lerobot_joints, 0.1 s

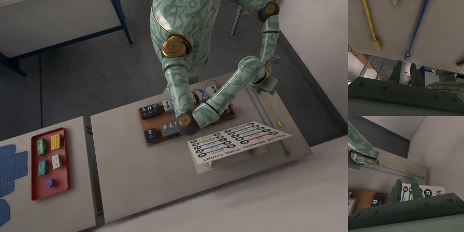R joints 96 60 -74 128 -136 89 -29, 491 -196 1134, 59 25 -77, 79 -37 49, 24. L joints 93 -7 -127 68 -98 108 -15, 384 50 862, -40 44 -80, -74 -68 1, 24. Torso joints 343. Base. Camera 302 -659 1801, -20 27 -94, 90 42 -7
{"right_j1.pos": 95.7, "right_j2.pos": 60.3, "right_j3.pos": -73.6, "right_j4.pos": 128.4, "right_j5.pos": -135.5, "right_j6.pos": 88.8, "right_j7.pos": -28.6, "right_grip.pos": 21, "left_j1.pos": 93.4, "left_j2.pos": -7.2, "left_j3.pos": -126.6, "left_j4.pos": 67.7, "left_j5.pos": -98.2, "left_j6.pos": 108.5, "left_j7.pos": -14.8, "left_grip.pos": 21, "t1.pos": 342.7, "forward.pos": 0.0, "left.pos": 0.0, "turn_left.pos": 0.0}

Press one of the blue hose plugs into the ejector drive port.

{"right_j1.pos": 95.7, "right_j2.pos": 60.3, "right_j3.pos": -73.6, "right_j4.pos": 128.4, "right_j5.pos": -135.5, "right_j6.pos": 88.8, "right_j7.pos": -28.6, "right_grip.pos": 21, "left_j1.pos": 91.1, "left_j2.pos": -7.7, "left_j3.pos": -127.4, "left_j4.pos": 65.9, "left_j5.pos": -98.8, "left_j6.pos": 107.1, "left_j7.pos": -14.6, "left_grip.pos": 21, "t1.pos": 342.7, "forward.pos": 0.1, "left.pos": 0.1, "turn_left.pos": 0.0}
